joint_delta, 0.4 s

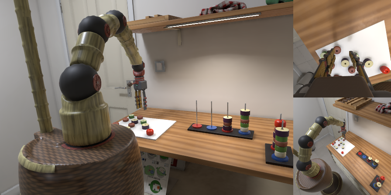R joints -27 40 25 65 0 50 38, 667 328 105, 0 -1 -100, -18 -98 1, 52. Torso joints 310. Base. Camera -320 -594 482, 73 65 -23, 65 -76 -8

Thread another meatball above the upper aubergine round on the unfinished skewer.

R480539503476505478516500 B500500500
